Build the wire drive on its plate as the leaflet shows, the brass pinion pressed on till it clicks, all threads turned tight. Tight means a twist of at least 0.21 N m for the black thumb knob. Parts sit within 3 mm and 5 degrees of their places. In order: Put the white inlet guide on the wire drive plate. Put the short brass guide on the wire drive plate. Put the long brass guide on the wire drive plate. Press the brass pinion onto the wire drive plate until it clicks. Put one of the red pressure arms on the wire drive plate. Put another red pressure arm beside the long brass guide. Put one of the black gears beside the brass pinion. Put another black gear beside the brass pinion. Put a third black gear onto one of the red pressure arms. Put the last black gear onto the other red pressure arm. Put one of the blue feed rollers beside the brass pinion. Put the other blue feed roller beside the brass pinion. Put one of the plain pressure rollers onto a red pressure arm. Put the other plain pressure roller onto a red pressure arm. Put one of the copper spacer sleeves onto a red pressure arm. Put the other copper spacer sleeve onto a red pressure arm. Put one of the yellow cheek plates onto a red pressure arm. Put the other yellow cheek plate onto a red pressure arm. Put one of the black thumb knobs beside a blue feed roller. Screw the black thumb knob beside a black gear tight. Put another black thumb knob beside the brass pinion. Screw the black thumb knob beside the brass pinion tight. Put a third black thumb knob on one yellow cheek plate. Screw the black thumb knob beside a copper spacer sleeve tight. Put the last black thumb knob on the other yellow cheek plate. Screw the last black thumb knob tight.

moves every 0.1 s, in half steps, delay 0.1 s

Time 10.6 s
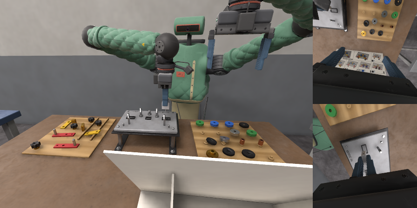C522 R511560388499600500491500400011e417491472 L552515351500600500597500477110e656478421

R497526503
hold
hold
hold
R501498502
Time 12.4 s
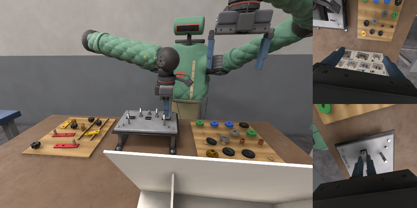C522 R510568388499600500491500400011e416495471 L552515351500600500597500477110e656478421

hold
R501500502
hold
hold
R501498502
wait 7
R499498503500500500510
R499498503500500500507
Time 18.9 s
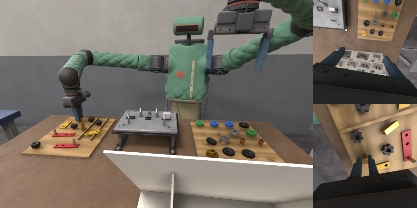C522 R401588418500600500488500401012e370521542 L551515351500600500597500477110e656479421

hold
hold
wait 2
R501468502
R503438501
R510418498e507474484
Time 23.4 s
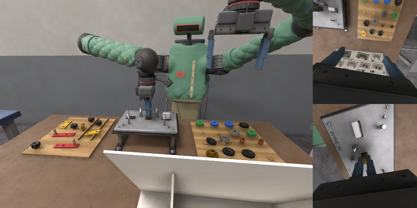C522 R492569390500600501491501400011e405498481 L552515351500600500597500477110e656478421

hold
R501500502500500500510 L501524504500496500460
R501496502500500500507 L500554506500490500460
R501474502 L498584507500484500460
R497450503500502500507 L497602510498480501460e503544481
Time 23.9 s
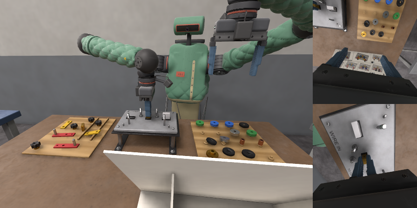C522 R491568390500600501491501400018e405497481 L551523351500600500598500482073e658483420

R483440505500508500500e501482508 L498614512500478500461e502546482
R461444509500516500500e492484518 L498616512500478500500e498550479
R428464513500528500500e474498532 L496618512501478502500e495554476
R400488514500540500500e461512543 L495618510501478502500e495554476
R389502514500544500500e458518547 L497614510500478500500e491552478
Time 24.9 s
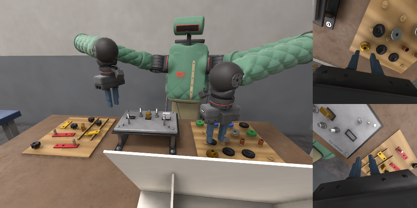C522 R448560395501600501436501423022e386498508 L550579355500600500598500518031e661501414

R392528515499544503500
R392538515501546502500e479528528
R402546513501544502500
R421552512500540500500
R447552508498534501500
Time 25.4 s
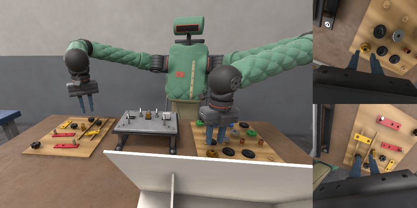C522 R420571398500600501410501456022e379506519 L549579355500600500598500517031e661501414

R474544506499524503500
R494522502
R501506502500504500500
hold
hold
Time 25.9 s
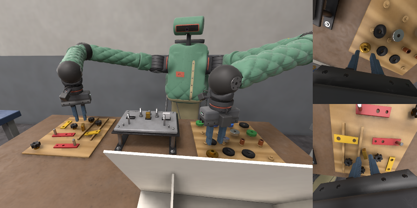C522 R414579399500600500405500470022e378509521 L550579355500600500598500517031e661501414

hold
L503498501
L505498502
R505496502 L505496502
hold
hold
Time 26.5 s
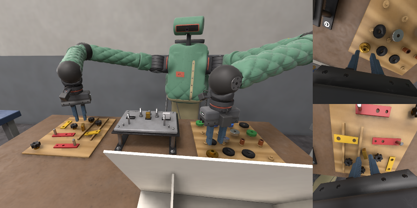C522 R414579399500600500405500470022e378509521 L550579355500600500598500517031e661501414

hold
R501516502500498500500e507502480
R501534502500496500500
R501538504
R503532503
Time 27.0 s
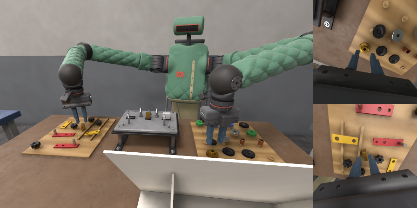C522 R414583399500600500405500468022e378510520 L550579355500600500598500517031e661501414

R503516501
hold
hold
R503494503500498500478
hold
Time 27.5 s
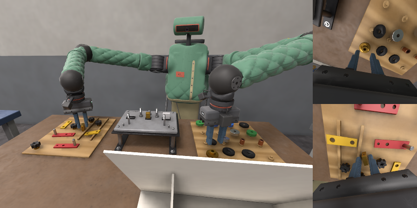C522 R414588399500600500405500468022e378512520 L550579355500600500598500517031e661501414

hold
hold
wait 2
R503472501 L503522501
R503446501e508482488 L503546501
R504424500498494501500e510476487 L503552503501500502500
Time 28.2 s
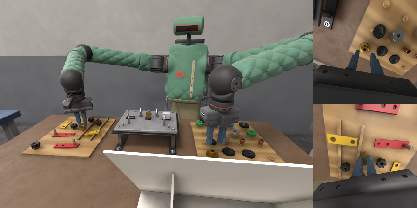C522 R414586399500600500406501467011e378511520 L550581355500600500598500517031e661502413

R511412500499484503500e512472487 L503540501501500502469
R536410499501468502500e516472476 L503522503
R562414495500454500500e523470461 L501506502
R586426490500446500500e529472448
R600442486500444500500e532476440
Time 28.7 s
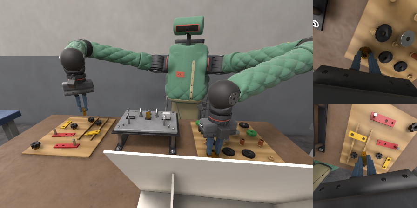C522 R421565398500600500415500447011e380503519 L550590355500600500598500517021e661506412

R608456485500444500500e536478434
R611466486502444499500e538482433
R613472488500444500500e541486430
R617478486500444500500e544488427
R613486488500448500500e545490429
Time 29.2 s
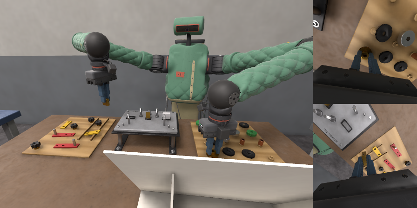C522 R450554394500600500454500411011e388496506 L550590355500600500598500517021e660506412

R605500489500450500500e545498429
R574526492500464500500e530514445
R540550497499480498500e516528459
R513558501499492498500e505530474
R503548503
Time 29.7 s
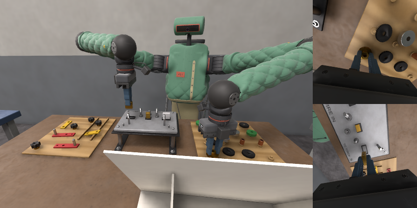C522 R472559392500600500490500401011e396496493 L550590355500600501598500517021e660506412

R501526502
R503506501500500500500
hold
hold
hold
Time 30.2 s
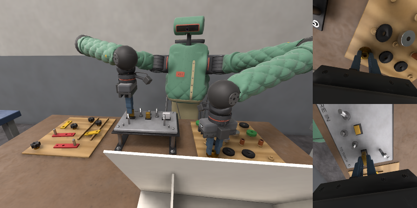C522 R473566391500600500491500400011e396499492 L550590355500600500598500517021e660506412

R501498502
R503502501501498502500
R503504501
R503504501500500500500
R501506502
R501508504
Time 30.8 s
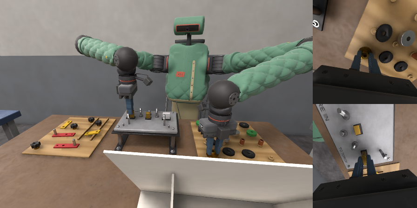C522 R473567391500600501492500400011e396499491 L550590355500600500598500517021e660506412

hold
R503498501
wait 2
R503498501500500500510
R503498501500500500507
hold
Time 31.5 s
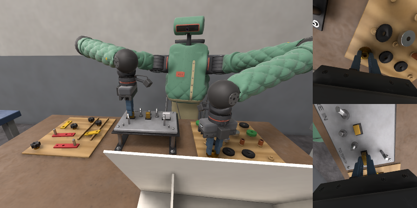C522 R473569391500600501491501400017e396500491 L550590355500600500598500517021e660506412

hold
R501482502 L503484503
R501454502e510486494 L503458503
R488438503500500500514e507480502 L500430504
R462440502500498500500 L497412508
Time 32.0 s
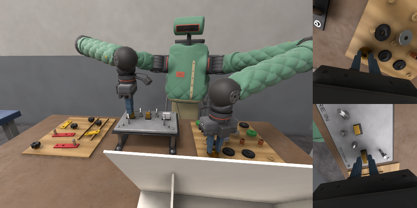C522 R472563391500600501491501400018e396497493 L550585355499600500598501517021e661503413

R426460499500496500500 L479406519e475466501
R393484497500496500500 L452414536e456464498
R378502496500494500500 L426428553e442466495
R369510496500494500500 L412440567e432472492
R376514497498494501500 L410452572e427476490
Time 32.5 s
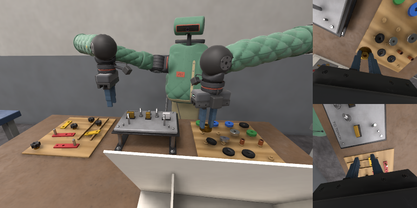C522 R451557390500600501495501400032e389499502 L540564363499600500598501517021e656493415

R376518497498494501500 L407462575e421480490
R380524496498494501500 L409468575e419484491
R380532496501494502500 L405476576e413488491
R385542496501496502500 L403482577e406490492
R393554497499496503500 L403486577e403492495
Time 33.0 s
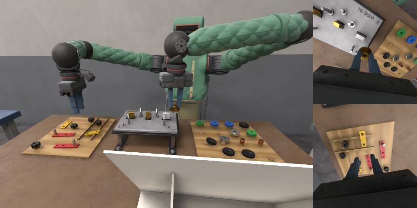C522 R417564389501600500501500400032e382507512 L515555382500600500598500518021e637485414

R419558497498496501500 L413496569
R457554500498496501500 L427510559
R485538500 L451526541
R498514501 L482540520
L500538506
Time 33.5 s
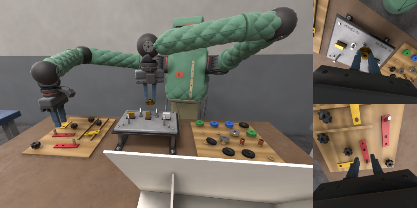C522 R398579388500600500504500400032e379515514 L492558399500600500598500517021e618484413

L503518503
hold
hold
hold
hold
